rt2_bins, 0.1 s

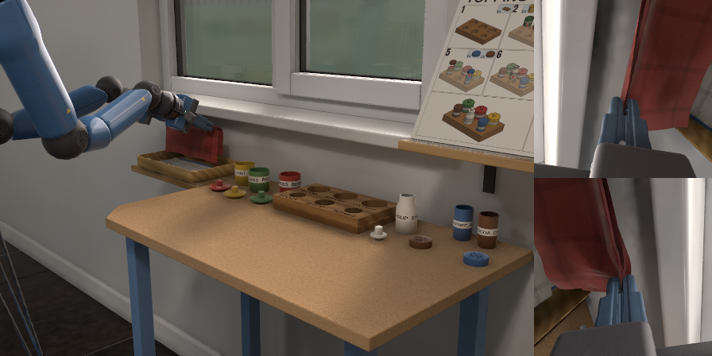R 708 -28 142, 88 1 -48, 48 1 88, 2. L 705 160 143, 88 1 -48, -48 -1 -88, 2. Base. Camera -375 -1456 447, 65 71 -25, 73 -68 -1

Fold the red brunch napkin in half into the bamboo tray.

0 133 128 126 128 126 128 246 134 128 127 128 127 128 247 128 128 128
